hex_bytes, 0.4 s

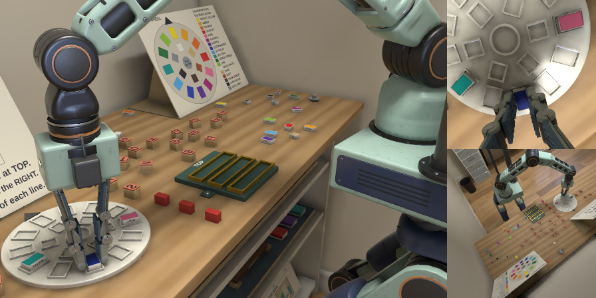R -192 399 541, -1 100 0, 87 1 50, 18. Base. Camera 435, 0 40 92, 100 0 0

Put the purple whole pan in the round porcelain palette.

80F81479D800800800C22800800800
